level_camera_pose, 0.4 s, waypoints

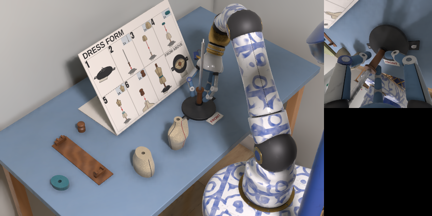R 134 1226 1319, -29 83 -48, 96 28 -9, 37, tips 0 -26 147, 23 13 147, -23 13 147. Base. Camera 1288, 0 70 72, 100 0 0
R534806580471583452596528491037t500500500i500500500m500500500 B500500500

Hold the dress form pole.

R533806580472583452596527490021t500509500i493496500m508495500
